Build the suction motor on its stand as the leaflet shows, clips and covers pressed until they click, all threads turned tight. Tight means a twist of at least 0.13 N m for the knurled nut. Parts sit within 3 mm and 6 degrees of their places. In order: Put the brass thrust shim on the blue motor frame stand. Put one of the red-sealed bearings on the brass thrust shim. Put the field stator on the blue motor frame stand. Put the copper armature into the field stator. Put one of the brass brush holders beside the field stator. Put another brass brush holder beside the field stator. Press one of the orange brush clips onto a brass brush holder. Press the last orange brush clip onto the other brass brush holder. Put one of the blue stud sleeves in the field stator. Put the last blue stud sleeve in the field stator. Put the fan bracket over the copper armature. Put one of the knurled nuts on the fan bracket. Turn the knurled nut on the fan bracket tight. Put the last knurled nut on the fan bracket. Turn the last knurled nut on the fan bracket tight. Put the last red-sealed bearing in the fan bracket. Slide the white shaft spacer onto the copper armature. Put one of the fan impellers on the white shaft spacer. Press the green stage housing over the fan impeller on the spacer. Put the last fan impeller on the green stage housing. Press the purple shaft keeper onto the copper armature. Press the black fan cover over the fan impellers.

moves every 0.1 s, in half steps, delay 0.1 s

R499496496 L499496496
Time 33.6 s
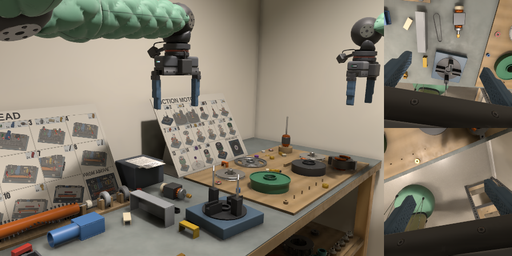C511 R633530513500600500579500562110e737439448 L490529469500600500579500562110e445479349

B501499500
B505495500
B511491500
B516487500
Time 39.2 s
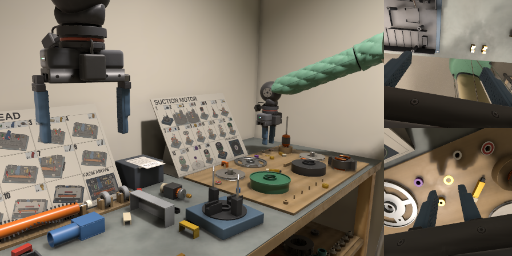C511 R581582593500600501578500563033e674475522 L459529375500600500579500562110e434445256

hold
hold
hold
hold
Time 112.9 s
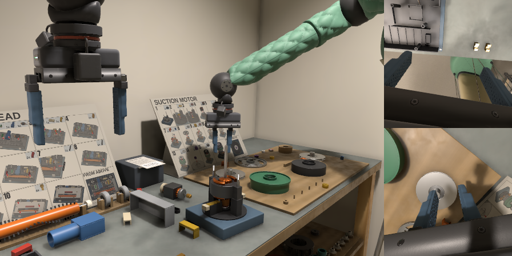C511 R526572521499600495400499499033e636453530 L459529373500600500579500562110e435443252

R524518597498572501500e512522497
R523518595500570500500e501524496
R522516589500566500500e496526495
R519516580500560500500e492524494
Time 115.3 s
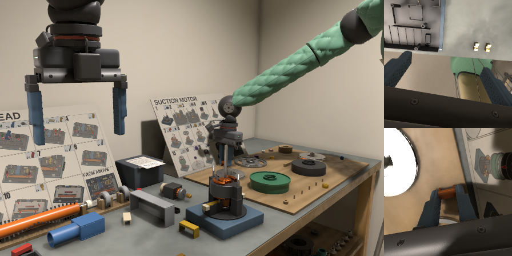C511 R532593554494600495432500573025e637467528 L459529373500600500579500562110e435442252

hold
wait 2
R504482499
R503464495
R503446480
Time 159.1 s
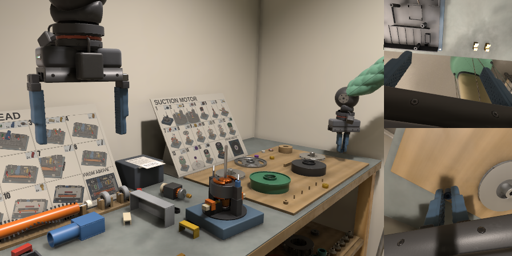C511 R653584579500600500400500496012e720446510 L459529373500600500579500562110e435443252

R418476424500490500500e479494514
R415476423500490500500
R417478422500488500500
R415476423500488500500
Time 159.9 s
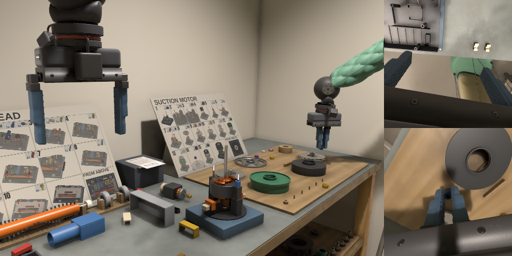C511 R619575548500600500402500481012e715444513 L459529373500600500579500562110e435443252

R417478422500490500500
R418478424500490500500
R417478422498488501500e432504532
R419478423498488501500
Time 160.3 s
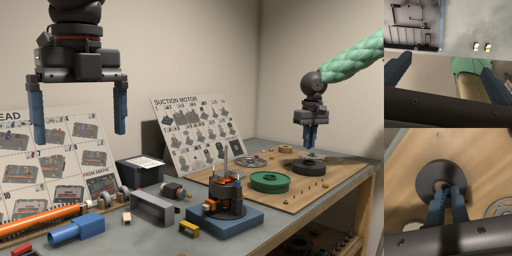C511 R601570532500600501404500473012e705444518 L459529373500600500579500562110e435443252

R418476424500490500500
R417478422500490500500
R418478424500490500500e413508530
R419478423500488500500e408504529
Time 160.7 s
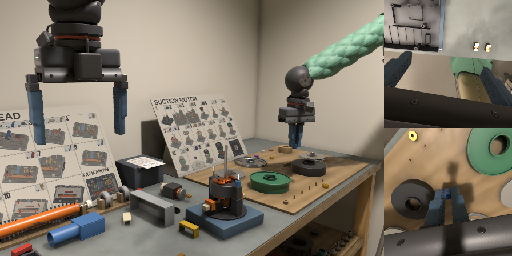C511 R583566516500600500406500466012e691445524 L459529373500600500579500562110e435443252

R420478425500488500500e405506525
R420478425498488501500e406512521
R419478423498490501500e399510519
R419478423501490502500e398512515
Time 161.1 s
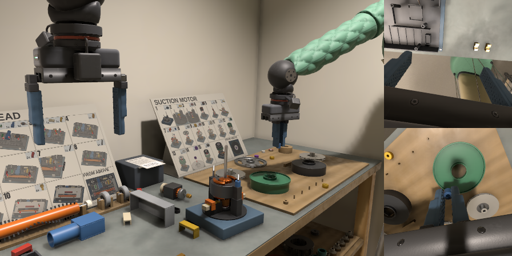C511 R566562500501600500409501458012e673446529 L459529373500600500579500562110e435443252

R418476424501488502500e393508512
R419478423498488501500e392508508
R420478425498490501500e388508503
R420478425500490500500
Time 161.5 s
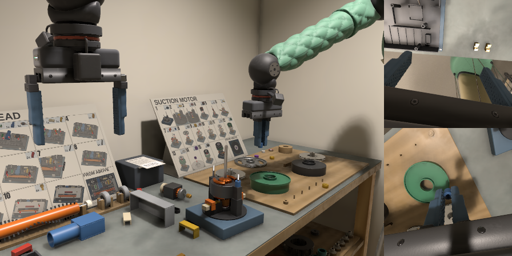C511 R548558484500600500413500451012e652448531 L459529373500600500579500562110e435443252

R420478425501490502500
R419478423501488502500
R419478423500488500500e383506484
R425478428500490500500e388502480
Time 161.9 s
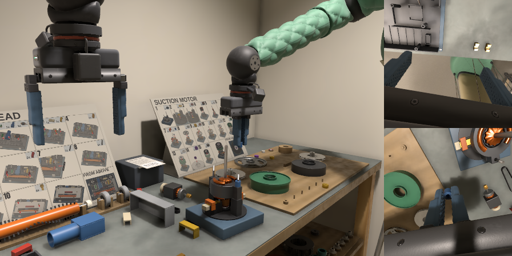C511 R531553468500600500417500444012e630450530 L459529373500600500579500562110e435443252

R434480438501492502500
R445486447499492502500
R467500466
R487516485500498500500
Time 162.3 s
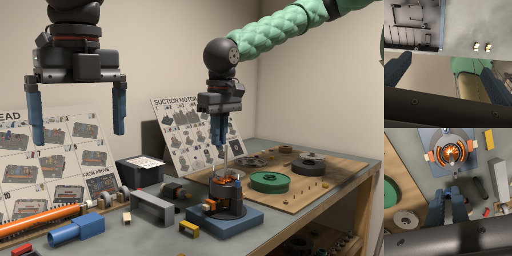C511 R516550455500600500421500439012e610450526 L459529372500600500579500562110e435443252

R499526496
R502526499
R504516499
hold
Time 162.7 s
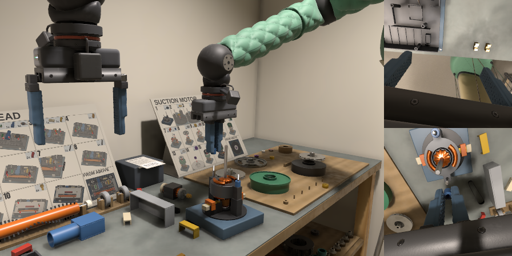C511 R514555453500600500422500438012e607454525 L459529373500600500579500562110e435443253

hold
hold
hold
hold
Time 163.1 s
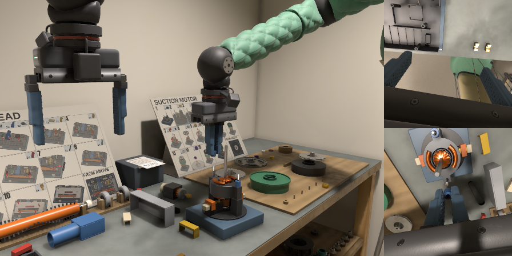C511 R514556453500600500422500438012e607454525 L459529372500600500579500562110e435443252

R505498503
R507498504
hold
hold
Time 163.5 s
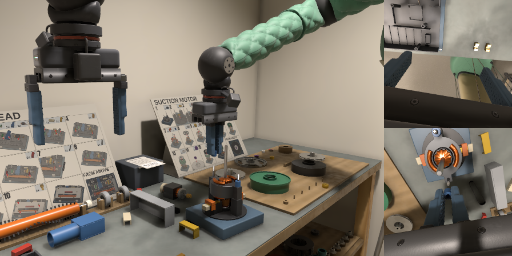C511 R514556453500600500422500438012e607454525 L459529373500600500579500562110e435443252

hold
R501510498
R501522498
R501524498
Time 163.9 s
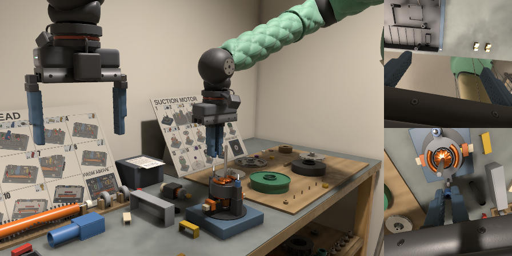C511 R514557453500600500422500438012e607455525 L459529372500600500579500562110e435443252

R504520499
R504514499
R504510499
R502510499
